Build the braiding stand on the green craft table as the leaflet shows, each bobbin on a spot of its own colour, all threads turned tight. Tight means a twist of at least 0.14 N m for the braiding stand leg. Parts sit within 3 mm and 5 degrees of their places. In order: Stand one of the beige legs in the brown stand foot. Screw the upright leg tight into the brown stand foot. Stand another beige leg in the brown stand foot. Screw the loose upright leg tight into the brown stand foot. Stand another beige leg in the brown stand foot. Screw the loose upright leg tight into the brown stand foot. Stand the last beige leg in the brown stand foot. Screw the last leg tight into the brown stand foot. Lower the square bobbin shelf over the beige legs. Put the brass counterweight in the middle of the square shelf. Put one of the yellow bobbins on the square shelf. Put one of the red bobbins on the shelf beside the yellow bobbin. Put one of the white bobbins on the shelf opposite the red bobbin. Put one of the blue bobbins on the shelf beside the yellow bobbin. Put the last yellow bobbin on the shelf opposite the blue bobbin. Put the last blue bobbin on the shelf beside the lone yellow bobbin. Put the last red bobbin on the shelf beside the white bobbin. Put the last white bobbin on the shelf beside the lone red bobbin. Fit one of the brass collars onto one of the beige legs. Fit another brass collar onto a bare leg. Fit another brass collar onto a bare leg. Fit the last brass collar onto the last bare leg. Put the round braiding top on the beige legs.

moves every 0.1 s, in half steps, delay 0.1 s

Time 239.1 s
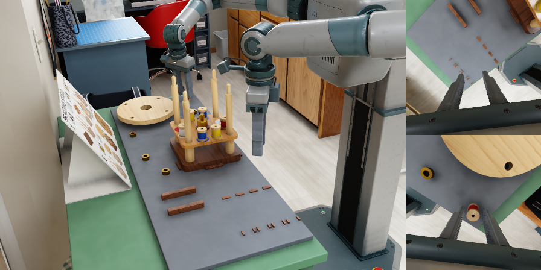C528 R474679665510599510426500567031e508592731 L528637481500600500522500598044e605558446

hold
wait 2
R502474499
R503448495501502502500
R505418478501500502500
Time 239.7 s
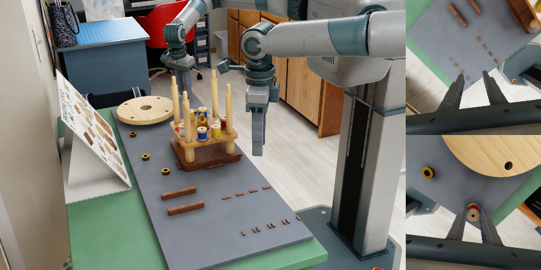C528 R474677665510599510426500567029e508592731 L528637481500600500522500598044e605558446

R511402456501496502500
R515402425500486500500e462462451
R520416400500478500500e447462430
R523434380502474499500e435464408
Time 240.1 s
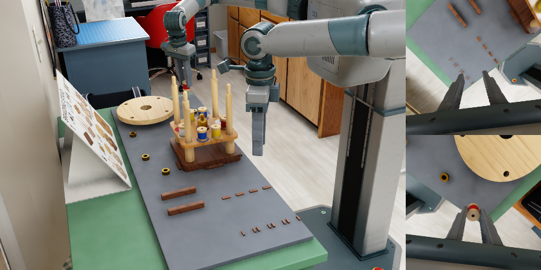C528 R476663658508599511424499565029e506587729 L528637481500600500522500598044e605558446

R524448369502472499500e432468394
R526456365500472500500e433474382
R526460362500472500500e438474379
R528462364499474498500e444474374
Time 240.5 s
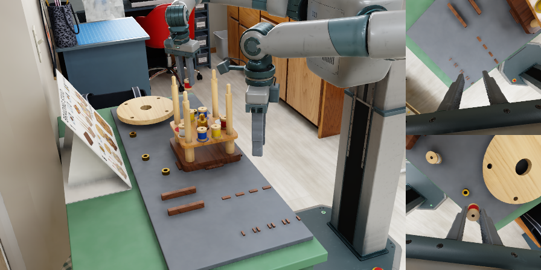C528 R479655637507599513415499553029e496582713 L528637481500600500522500598044e605558446

R528462364499474498500
R526462362497474500500
R525462363498472501500
R526462362498472501500
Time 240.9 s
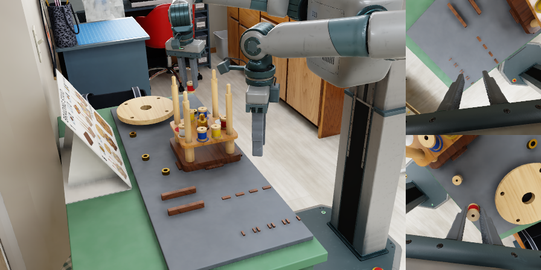C528 R482649615505599513408500540029e487577694 L528637481500600500522500598044e605558446

R526462362500472500500
R526462362500474500500
R525464363500474500500e493476358
R522462363498472501500
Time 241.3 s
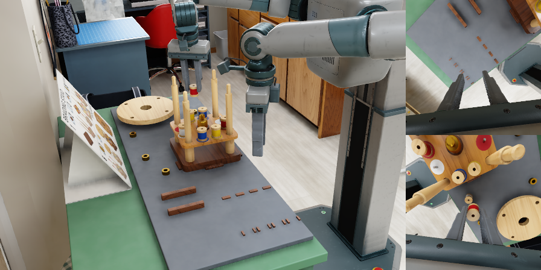C528 R486643593503599515403500526029e483574672 L528637480500600500522500598044e605558446

R515464364497470500500
R495466367497470500500
R471474375498470501500
R446492400498472501500
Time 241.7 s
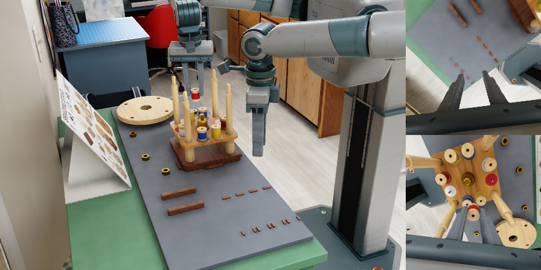C528 R487638571502599515401500510029e483570650 L528637480500600500522500598044e605558446

R432514426498474501500
R437538455498482501500
R453554476
R471562489
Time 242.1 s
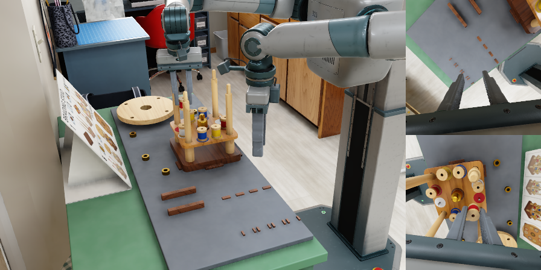C528 R477640559500599515400501497029e485572635 L528637480500600500522500598044e605558446

R488562497
R494544502
R500524503
hold
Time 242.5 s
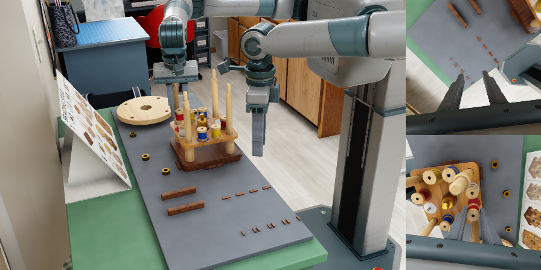C528 R475649558499599514400500496029e485578633 L528637480500600500522500598044e605558446

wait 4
R501498504
hold
hold
R501500504
R500502503
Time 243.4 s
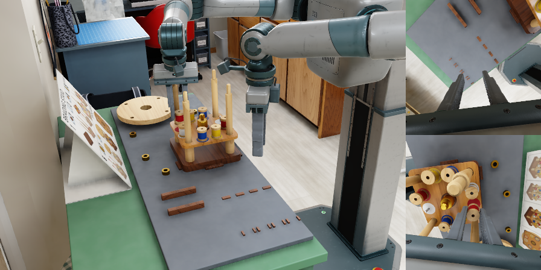C528 R475650558499599514400500496029e485579634 L528637480500600500522500598044e605558446

R500506503
R500508503
R501510504
R501512504
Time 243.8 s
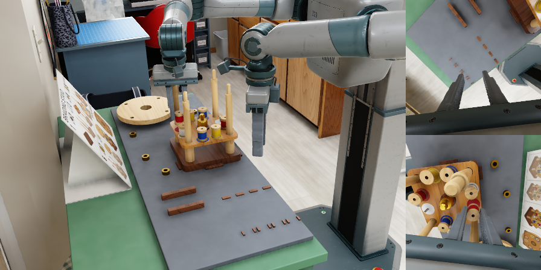C528 R474651558499599514400500496029e485579634 L528637480500600500522500598044e605558446

R502512503
R501514504
R501514504
R501512504
